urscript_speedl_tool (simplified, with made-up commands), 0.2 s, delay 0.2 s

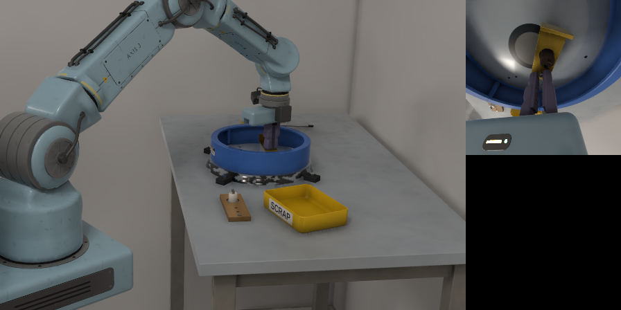R 109 545 1688, 0 100 -1, 80 1 59, 7. Camera 609, 1 32 95, 100 -3 0

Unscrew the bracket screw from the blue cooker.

speedl(in_tool([0.012, -0.001, 0.000, 0.02, -0.01, -2.19]), a=5)
rq_move(254)
